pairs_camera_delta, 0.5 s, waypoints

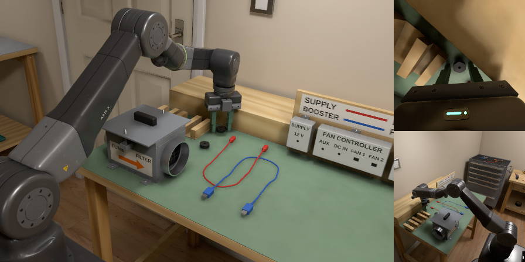R 80 -13 1252, -4 88 47, 97 -8 23, 43. Base. Camera 588, 4 -88 -47

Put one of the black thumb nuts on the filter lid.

position x=+0 y=+0 z=+0 rotation rx=-0.1 ry=+0.0 rz=+0.0 grip=-23 | base forward=+0 left=+0 turn_left=+0.0
